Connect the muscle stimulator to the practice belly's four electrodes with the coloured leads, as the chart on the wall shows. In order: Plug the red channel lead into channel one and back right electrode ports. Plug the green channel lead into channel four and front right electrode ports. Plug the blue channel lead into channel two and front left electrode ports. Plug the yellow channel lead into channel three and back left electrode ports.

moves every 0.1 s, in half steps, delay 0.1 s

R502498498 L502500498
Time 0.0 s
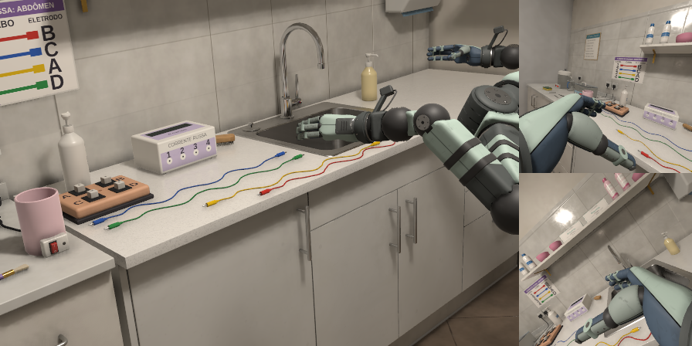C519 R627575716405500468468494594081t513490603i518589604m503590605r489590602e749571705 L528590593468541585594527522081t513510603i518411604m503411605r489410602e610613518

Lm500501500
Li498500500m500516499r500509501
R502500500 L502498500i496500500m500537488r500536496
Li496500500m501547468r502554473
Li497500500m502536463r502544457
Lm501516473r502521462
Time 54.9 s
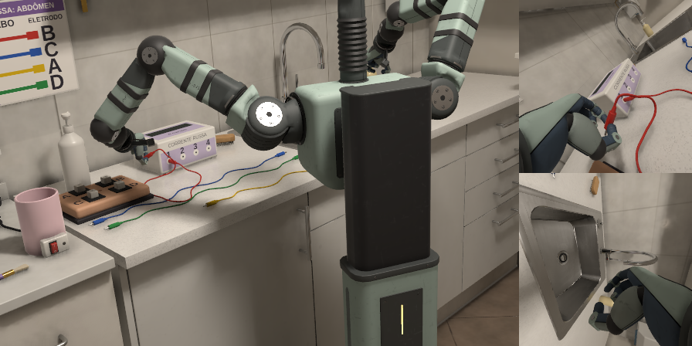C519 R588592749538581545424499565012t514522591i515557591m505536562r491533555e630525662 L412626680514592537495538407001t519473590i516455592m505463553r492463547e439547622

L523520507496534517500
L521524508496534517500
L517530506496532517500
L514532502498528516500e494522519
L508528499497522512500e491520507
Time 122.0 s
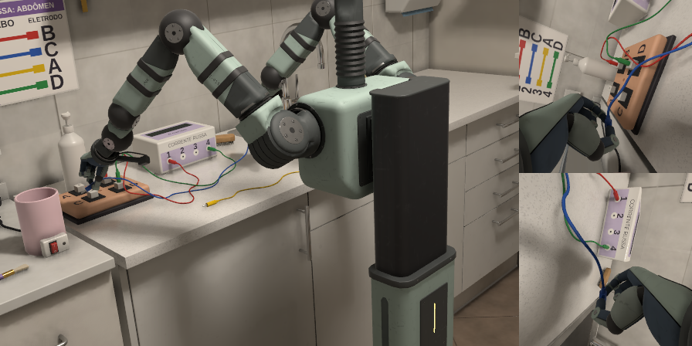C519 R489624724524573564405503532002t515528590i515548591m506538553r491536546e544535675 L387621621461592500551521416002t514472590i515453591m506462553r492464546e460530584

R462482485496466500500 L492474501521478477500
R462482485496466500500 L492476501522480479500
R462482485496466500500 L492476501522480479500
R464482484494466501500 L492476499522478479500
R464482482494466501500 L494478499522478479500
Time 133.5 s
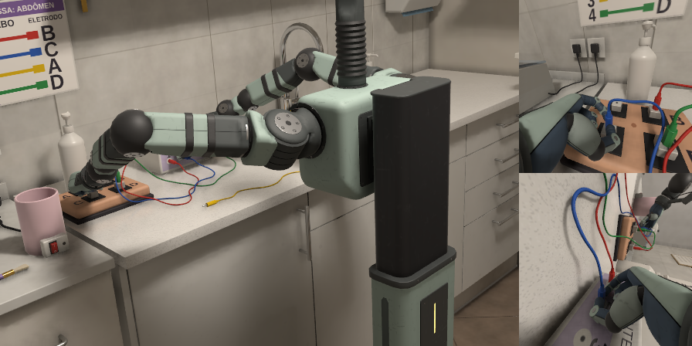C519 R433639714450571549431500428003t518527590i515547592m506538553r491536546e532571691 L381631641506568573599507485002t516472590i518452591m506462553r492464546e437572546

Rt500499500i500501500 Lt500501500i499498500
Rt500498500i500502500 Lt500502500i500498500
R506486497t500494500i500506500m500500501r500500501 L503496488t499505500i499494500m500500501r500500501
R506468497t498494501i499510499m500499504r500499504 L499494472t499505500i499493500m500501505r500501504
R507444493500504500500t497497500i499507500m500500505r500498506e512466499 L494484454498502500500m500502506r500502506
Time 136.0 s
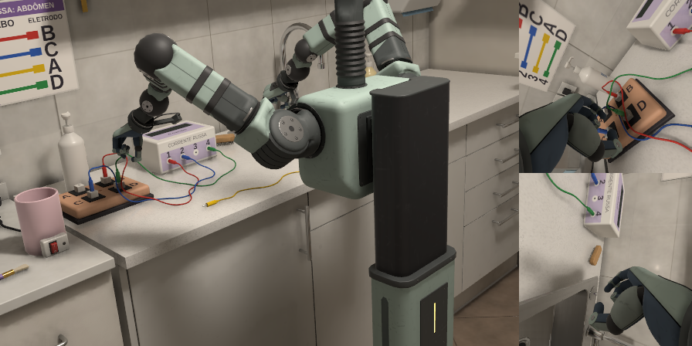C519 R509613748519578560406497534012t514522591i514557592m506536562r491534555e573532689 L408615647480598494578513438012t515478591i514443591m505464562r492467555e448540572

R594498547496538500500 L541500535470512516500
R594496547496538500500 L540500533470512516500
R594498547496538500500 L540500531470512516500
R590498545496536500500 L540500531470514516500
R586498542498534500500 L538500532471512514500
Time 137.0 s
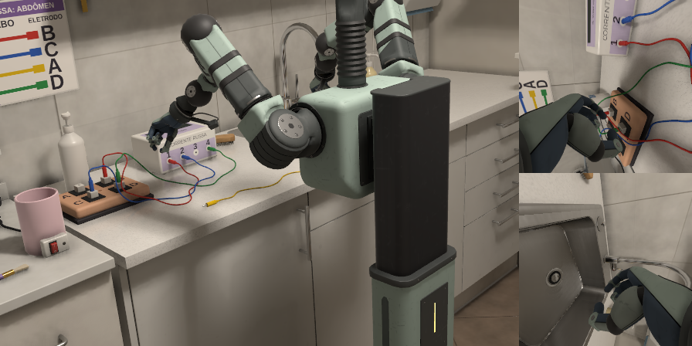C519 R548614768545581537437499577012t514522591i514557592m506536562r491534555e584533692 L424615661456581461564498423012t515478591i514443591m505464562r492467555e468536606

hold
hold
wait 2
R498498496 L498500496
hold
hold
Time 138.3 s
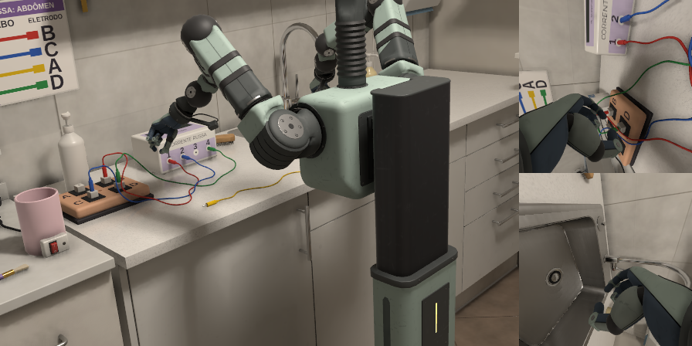C519 R549614767546581537437500577012t514522591i514557592m506536562r491534555e584533691 L424616660456581461564497423012t515478591i514443591m505464562r492467555e469536606

B451489500
B443487500
B439486501
B443487501
B450489500
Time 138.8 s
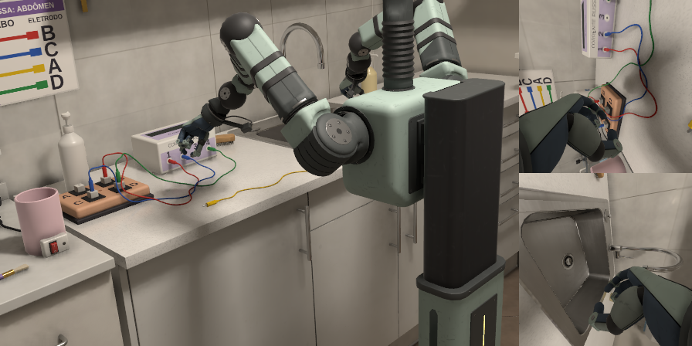C519 R573613750545581538437499577012t514522591i514557592m506536562r491534555e606533676 L449614642455581461564498423012t515478591i514443591m505464562r492467555e490535591

B460491500
B473494500
B488497500
hold
hold
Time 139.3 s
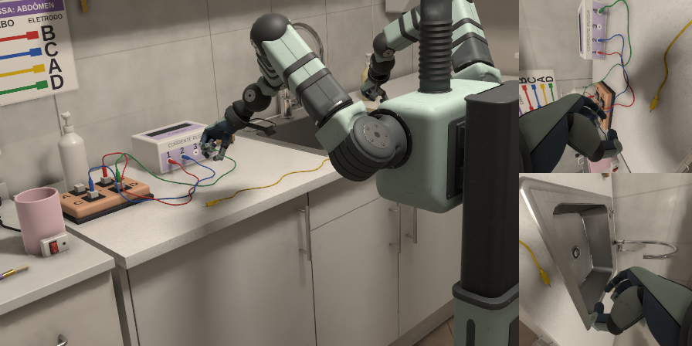C519 R586613741545581538437499577012t514522591i514557592m506536562r491534555e620534666 L461615634455581461564498423012t515478591i514443591m505464562r492467555e505536581

hold
hold
hold
R505496493
hold
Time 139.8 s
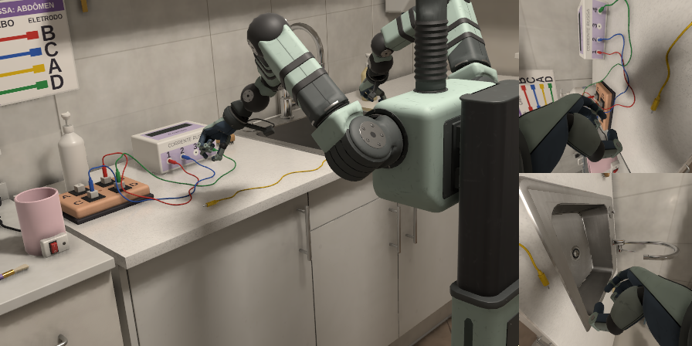C519 R585613742545581538437499577012t514522591i514557592m506536562r491534555e620533666 L461615634455581461564498423012t515478591i514443591m505464562r492467555e505536580

hold
hold
hold
R499516494502500498500 L500514498498500502500
R497538494505500493500 L498534500497500506500
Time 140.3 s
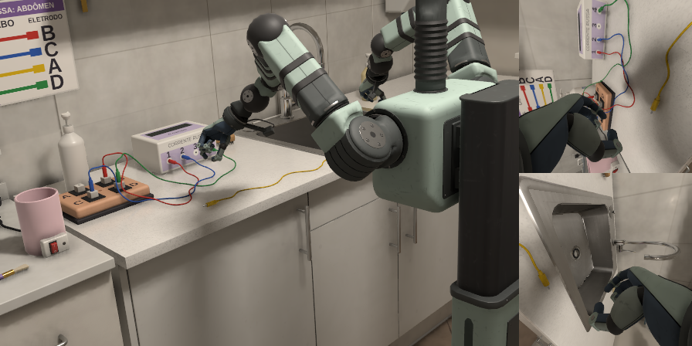C519 R585614742545581538437500577012t514522591i514557592m506536562r491534555e620534666 L460615635456581461564498423012t515478591i514443591m505464562r492467555e505536581

R493566495509498489500 L493560507495502509500
R492582497510498487500 L491576509493502511500
R491590495510498487500 L491584509492502513500
R491584495511498489500 L493578507494502513500
R495566495507498491500 L495560505495502511500
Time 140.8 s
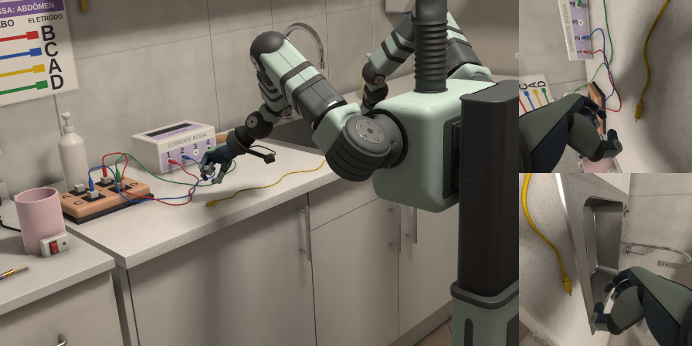C519 R583633742553573544436500577012t514522591i514557592m506536562r491534555e608541672 L458633637448574457563499423012t515478591i514443591m505464562r492467555e505546592

R497542494505498493500 L498538500497500506500
R499520494 L500518498498500504500
L500506496
hold
hold
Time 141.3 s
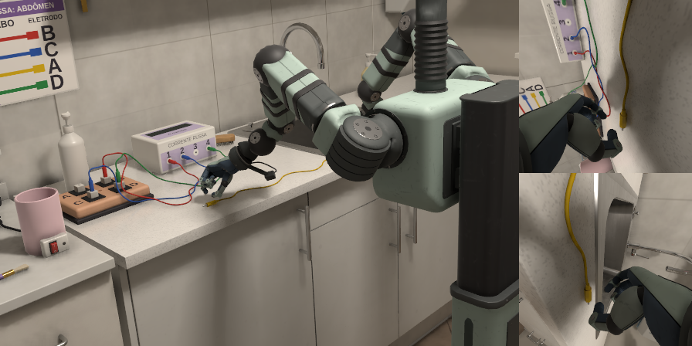C519 R582641741555569547435500576012t514522591i514557592m506536562r491534555e601549675 L458640638445570455563500422012t515478591i514443591m505464562r492467555e506554599

R500514498 L500514498
R500528498 L500530498500498498500
R500532498 L502534498
R500524498 L500526498500498500500
R502512496 L502514496
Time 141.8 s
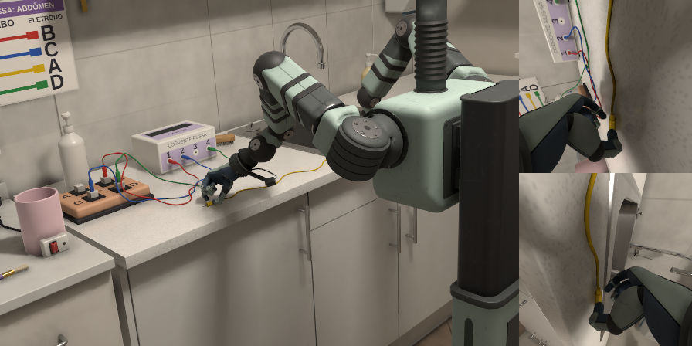C519 R582646741555569547435500576012t514522591i514557592m506536562r491534555e599552676 L458646638446571455564500423012t515478591i514443591m505464562r492467555e506558600

L502504496
hold
hold
Rt500502500i500498500 Lt501499500i500501500
Rt501505500i501495500 Lt501495500i501504500
hold
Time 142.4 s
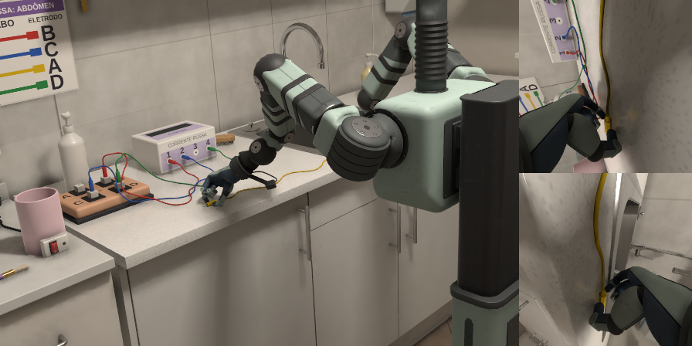C519 R583647741555569547435500576012t514522590i514557592m506536562r491534555e598553677 L458647638446570454564500423012t514478590i514443591m505464562r492467555e506559601

Ri501495500 Li501504500
Rt500502500i500495500 Li500504500
R500500498i500495500 Li500504500
Rt500502500i500495500 Lt500499500i500504500
Rt500503500i501495500 Lt500498500i500504500
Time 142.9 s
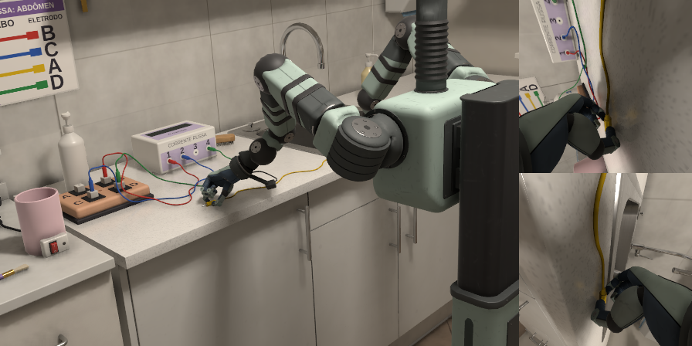C519 R582647741555569547435500576004t514527591i515549592m506536562r491534555e598553677 L458647638446570455564500423005t514473590i515448591m505464562r492467555e506559601

Rt501502498i501496498 Lt500498500i500504500
R502500498498502500500t501510494i502490493m500500498r500500498 Lt500497500i500505500
Rt503517489i504484487m500500497e505506505 Lt501498499i501503499
R502500496500500500500t502519489i504483487r500500498 Lt502490494i502510494m500499498r500499498
Rt502520488i504481487m500500497r500500498 Lt503483489i504516488m500500497r500500497
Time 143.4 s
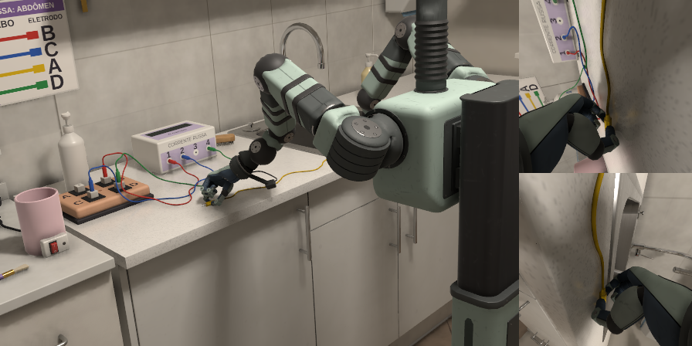C519 R582647741555570546435501576002t515528590i515547591m506536560r491534554e599553677 L458646638445570455564500423002t514472591i515451592m505464562r492467555e506559601

Rr500500498 Lt503481488i504518487
R500500498i504481486m500500497r500500498 Lt503480488m500500497r500500498
Rr500500498 Li504519487r500500498
Lm500500497r500500498
Rt503520487m500500498r500500498 Lr500500498
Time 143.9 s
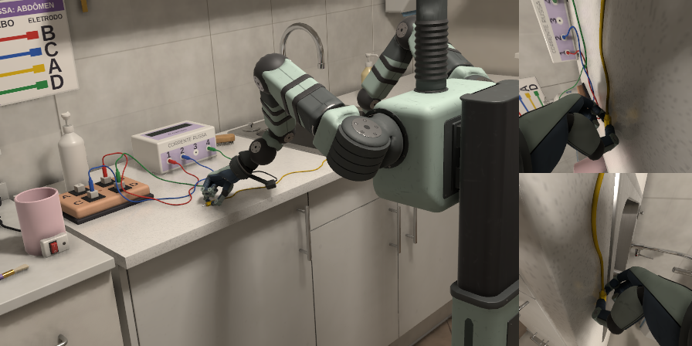C519 R582647741555570546435500576001t514528590i516547592m506537556r491534551e599553677 L458647638445570455564500423001t515471590i516451591m505463558r492466552e506559601

hold
Rm500500498r500501498 Li504519486m500500498r500500498
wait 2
R500480496500498500500m500501499r500501499 L502484498502500498500m500499498r500499499
R495458493500496500500 L502464498504500498500
R484432488500490500500t503518489i504482487r500501499 L496438497507498495500t502482489i504518488r500499499e488458469
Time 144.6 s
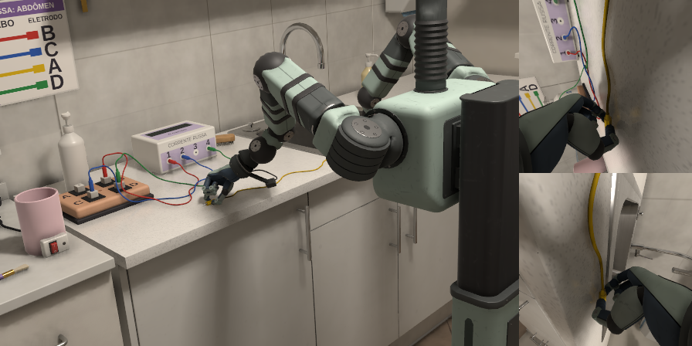C519 R582645741554570547435500576001t514528590i516547592m506537553r491535548e600552677 L458645638446571455564500423001t515471590i515451592m505463553r492466548e506558601

R473422479498484500500t502514492i503486490m500501499r500501499 L489426491511496493500t502486492i503514491m500499499r500499499e480450454
R456424469496476500500t502509495i502490494r500501499 L474424485519492488500t501491495i502510494m500499499r500499498
R441438461496468500500t501509495 L461432479524490483500
R430454458496464500500 L453446476528490480500r500499499
R428470456496462500500 L448460474528490480500
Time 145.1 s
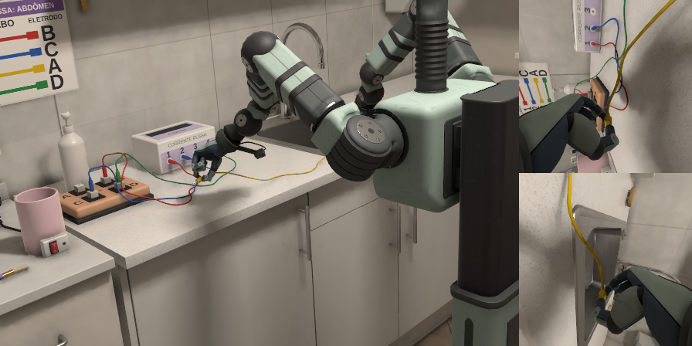C519 R572628735544571555421502561002t515528590i515547592m506538552r491537546e606539669 L452627636456582464569505427002t515471590i516452592m505462552r492464546e500545587

R426478457496462500500 L446468472528490480500
R428480454494462501500e509492493 L446474470528490480500
R426478455494462501500e510494497 L446476470528490480500
R428480454494462501500 L446474470528490480500
R428480458496462502500 L448474470528492480500
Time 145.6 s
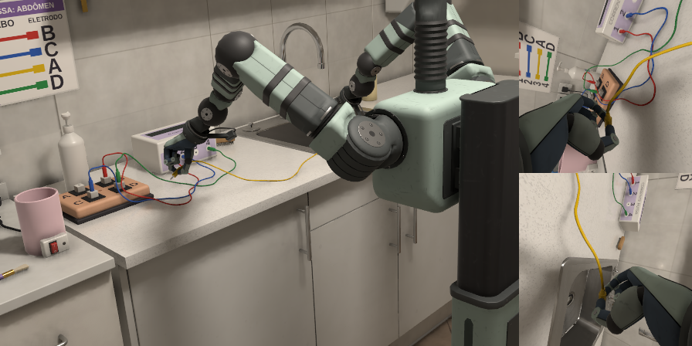C519 R552623724524574563405504531002t515528590i515547592m506538552r491537546e609534665 L438620629474595483576509436002t515471590i516452592m505462552r492464546e489542566

R426480457496462502500 L448476470528490480500
R428480456494462501500 L446476472528490480500
R428480458494462501500 L446476472528490482500
R431480460496462502500 L446476470528490482500
R428480458496462502500 L448476470528490480500
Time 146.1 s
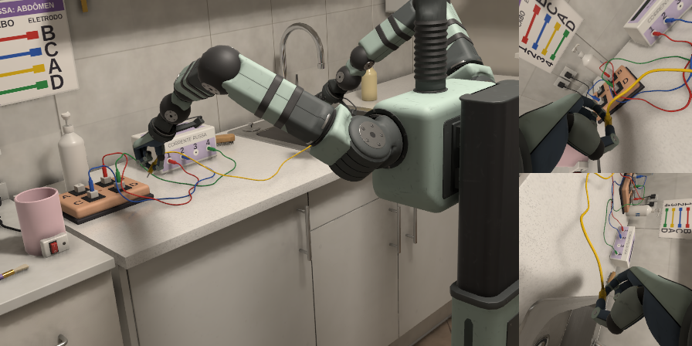C519 R532618713501577564400504497002t515528590i515547592m506538552r491537546e608533664 L424614623491599506583511445002t515471590i516452592m505462552r492464546e482545549

R428480458494462501500 L448476472528490480500
R428480458494462501500 L448476472528490480500
R431482460494462501500 L448478472528490482500
R431480460496462502500 L448476472528490482500
R431480460496462502500e467526512 L450476472528490480500
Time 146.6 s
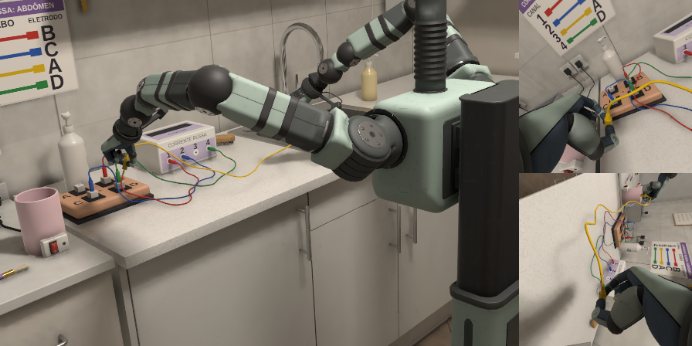C519 R512613702480579557407503464002t515528590i515547592m506538552r491537546e602535665 L411608616506595531589509455002t515471590i516452592m505462552r492464546e477552538

R431480460494462501500 L450476472528490480500
R433482464494464501500 L452478474526490483500
R440482467496468502500 L459480477522490485500
R454486473496476502500 L470484482517492488500
R470490482498482500500 L480488488511496493500
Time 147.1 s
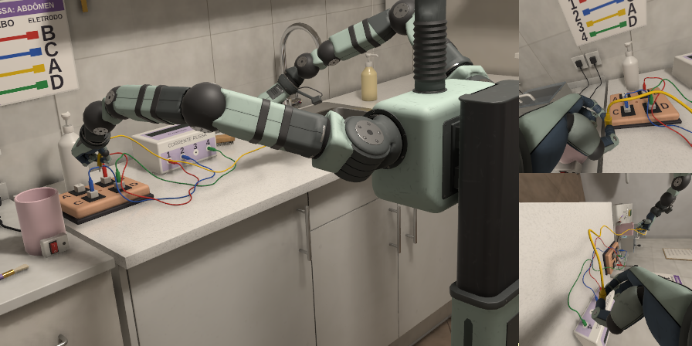C519 R494609691463581545423500437002t515528590i515547592m506538552r491537546e593541666 L398603610517584552593503464002t515471590i516452592m505462552r492464546e474560536

R487494492 L493492493506498497500
hold
hold
R506500499500500502500
R504500500
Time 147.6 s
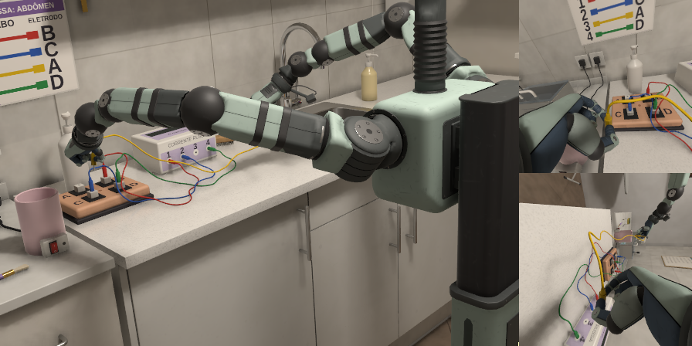C519 R491608690461581543426500432002t515528590i515547592m506538552r491537546e590543666 L396602609519581555594502465002t515471590i516452592m505462552r492464546e473561537

hold
hold
hold
R506498499 L506496501
R508498501 L508496501
L508496501
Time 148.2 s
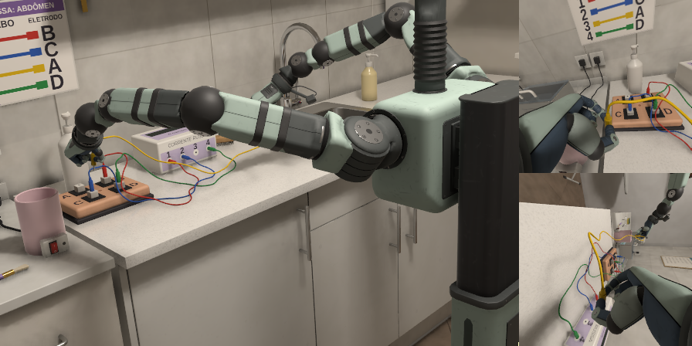C519 R491608690460581543426500432002t515528590i515547592m506538552r491537546e590543666 L396602609519581555594502465002t515471590i516452592m505462552r492464546e473561537

hold
hold
hold
B503500500
B510501500
B521503500
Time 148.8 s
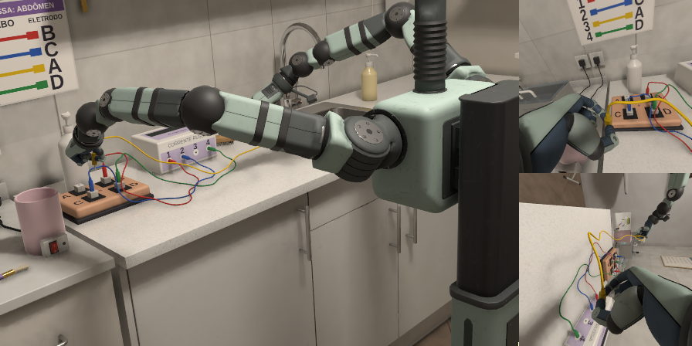C519 R491608690460581543426500432002t515528590i515547592m506538552r491537546e590543666 L397602609519581555594502465002t515471590i516452592m505462552r492464546e473561537

B531505499
L497504506500500498500 B540506499
Lt502492496m500500501r500500501 B546506499
B549506499
B549506499
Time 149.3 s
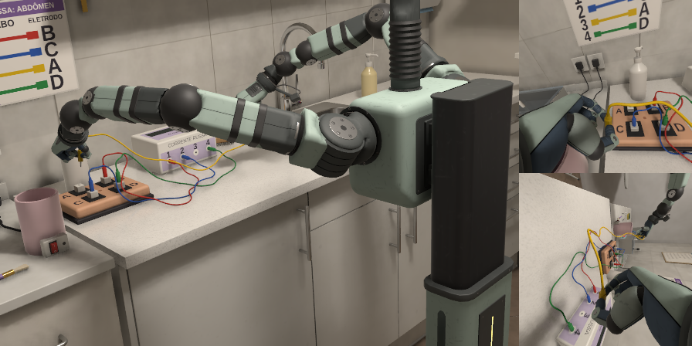C519 R478609701461581543426500432002t515528590i515547592m506538552r491537546e577544677 L383602621519581555594502465002t515471590i516452592m505462552r492464546e460562549

B546506499
B542506499
B535505499
Rt501509496i502490493 B526504500
B515502500
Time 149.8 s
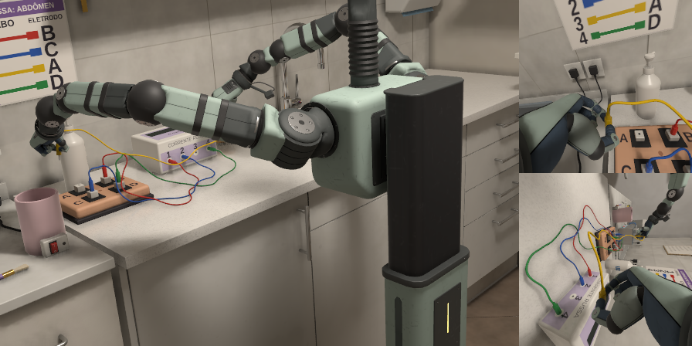C519 R461608717461581543426500433002t515528590i515547592m506538552r491537546e561543692 L366602636520581555593502464002t515471590i516452592m505462553r492464547e443561563

hold
hold
hold
hold
hold
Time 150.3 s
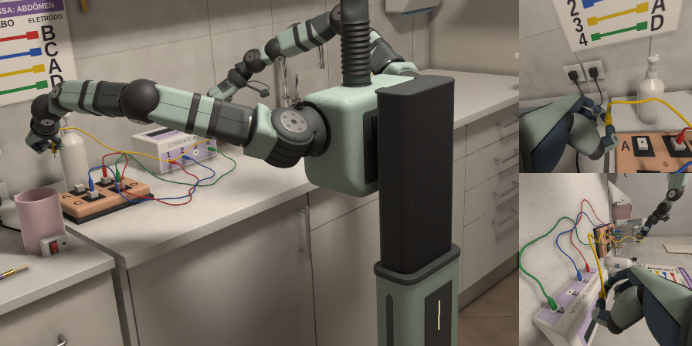C519 R459607718460581543426500433002t515528590i518547592m506538552r491537546e558543694 L364601638519581555593502464002t515471590i516452592m505462553r492464547e440561565

hold
hold
hold
hold
hold
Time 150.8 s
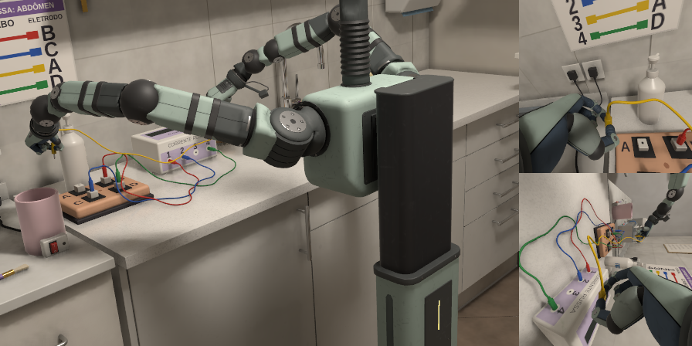C519 R458608719461581543426500433002t515528590i518547591m506538552r491537546e557543694 L363602639519581555593502464002t515471590i516452592m505462553r492464547e440561566

hold
hold
L504498502
hold
hold
